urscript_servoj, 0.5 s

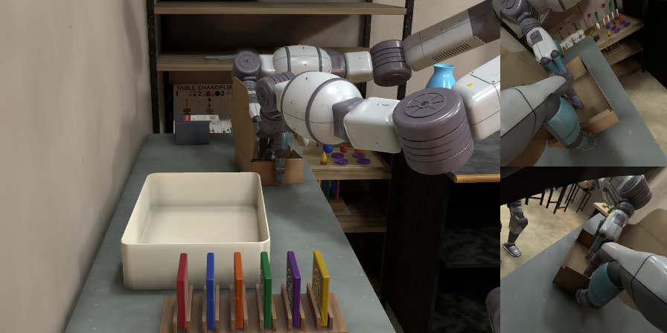R joints 70 32 -47 58 95 -91 -91, 772 -242 37, 0 8 -100, -26 96 8, 9, tips 22 38 152, 23 79 153, 9 56 78. L joints 75 23 -71 83 70 -61 -17, 720 -77 27, -3 8 -100, -34 94 8, 43, tips 23 -14 154, 22 -100 155, 9 -55 93. Torso joints 526. Base. Camera 650 1312 504, 9 -94 -32, -100 -10 1
servoj([1.2230, 0.5607, -0.8154, 1.0048, 1.6645, -1.5849, -1.5935]) # right
rq_move(235) # right
set_thumb([0.022, 0.038, 0.152]) # right
set_index([0.023, 0.079, 0.153]) # right
set_middle([0.009, 0.056, 0.078]) # right
servoj([1.3045, 0.3942, -1.2451, 1.4449, 1.2270, -1.0568, -0.3039]) # left
rq_move(162) # left
set_thumb([0.023, -0.014, 0.154]) # left
set_index([0.022, -0.100, 0.155]) # left
set_middle([0.009, -0.055, 0.093]) # left
set_torso([0.526])
set_base([0.000, 0.000, 0.0000])

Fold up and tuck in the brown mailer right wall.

servoj([1.2245, 0.5514, -0.8183, 0.9751, 1.6607, -1.5860, -1.6009]) # right
rq_move(255) # right
set_thumb([0.023, 0.050, 0.149]) # right
set_index([0.025, 0.069, 0.151]) # right
set_middle([0.009, 0.055, 0.082]) # right
servoj([1.3160, 0.3830, -1.2543, 1.4271, 1.2232, -1.0764, -0.3041]) # left
set_thumb([0.025, -0.014, 0.154]) # left
set_index([0.022, -0.101, 0.156]) # left
set_torso([0.524])
set_base([0.000, 0.000, 0.0001])
